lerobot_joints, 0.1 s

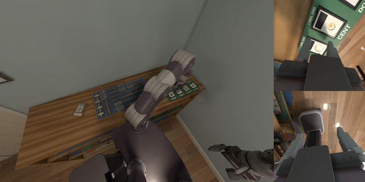R joints -3 -8 19 129 0 40 3, 304 -175 192, 0 0 -100, 0 -100 0, 94. L joints 11 46 9 86 0 39 -5, 514 280 53, 0 0 -100, 11 -99 0, 46. Torso joints 730. Base. Head 59 56. Camera -20 61 734, 29 47 -83, 85 -52 0
{"right_j1.pos": -3.2, "right_j2.pos": -7.9, "right_j3.pos": 18.5, "right_j4.pos": 129.2, "right_j5.pos": 0.0, "right_j6.pos": 40.2, "right_j7.pos": 3.2, "right_grip.pos": 100, "left_j1.pos": 11.4, "left_j2.pos": 45.8, "left_j3.pos": 9.4, "left_j4.pos": 85.8, "left_j5.pos": 0.1, "left_j6.pos": 38.9, "left_j7.pos": -5.1, "left_grip.pos": 48, "t1.pos": 730.1, "forward.pos": 0.0, "left.pos": 0.0, "turn_left.pos": 0.0, "pan.pos": 58.7, "tilt.pos": 56.3}

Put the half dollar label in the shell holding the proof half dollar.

{"right_j1.pos": -3.2, "right_j2.pos": -7.8, "right_j3.pos": 18.5, "right_j4.pos": 129.1, "right_j5.pos": 0.0, "right_j6.pos": 40.2, "right_j7.pos": 3.2, "right_grip.pos": 100, "left_j1.pos": 16.3, "left_j2.pos": 37.3, "left_j3.pos": 12.9, "left_j4.pos": 96.2, "left_j5.pos": 0.1, "left_j6.pos": 33.6, "left_j7.pos": -3.6, "left_grip.pos": 48, "t1.pos": 730.1, "forward.pos": 0.0, "left.pos": 0.0, "turn_left.pos": 0.0, "pan.pos": 58.6, "tilt.pos": 56.3}
